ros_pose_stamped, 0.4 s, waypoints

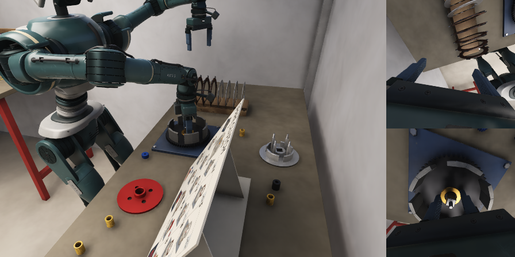R 460 -6 42, 0 -1 -100, 49 -87 1, 43. L 403 378 261, 0 0 -100, -54 -84 0, 110. Base. Camera 719 -756 531, -26 81 -52, 96 29 -3
right_pose: {position: {x: 0.4600, y: -0.0062, z: 0.0425}, orientation: {x: 0.968, y: 0.253, z: -0.002, w: 0.004}}
right_gripper: {position: 0.0433}
left_pose: {position: {x: 0.4027, y: 0.3783, z: 0.2613}, orientation: {x: 0.960, y: -0.279, z: -0.001, w: 0.000}}
left_gripper: {position: 0.1100}
base: {forward: 0.0000, left: 0.0000, turn_left: 0.000}

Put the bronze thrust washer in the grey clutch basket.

right_gripper: {position: 0.0866}
left_pose: {position: {x: 0.4026, y: 0.3782, z: 0.2615}, orientation: {x: 0.960, y: -0.279, z: -0.001, w: 0.000}}
base: {forward: 0.0000, left: -0.0002, turn_left: 0.000}
